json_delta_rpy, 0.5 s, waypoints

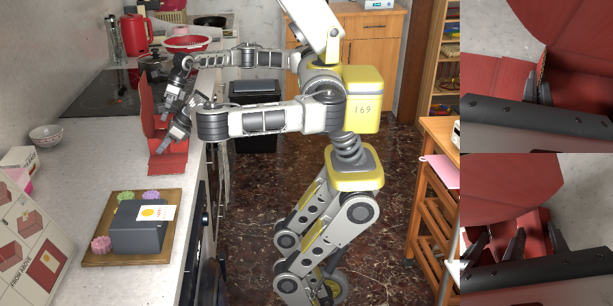R 580 -127 59, 36 34 -87, 15 -94 -30, 39. L 557 53 23, 64 7 -76, 11 -99 0, 2. Base. Camera 173 1309 684, 11 -88 -47, -99 -10 -5

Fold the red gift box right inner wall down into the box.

{"right": {"position": {"x": 6.1, "y": -0.4, "z": -40.5}, "rotation": {"roll": -17.4, "pitch": -2.4, "yaw": 0.4}, "grip": 0.16}, "left": {"position": {"x": -2.1, "y": -0.9, "z": -20.2}, "rotation": {"roll": 0.2, "pitch": -1.9, "yaw": 0.3}, "grip": 0.00}}
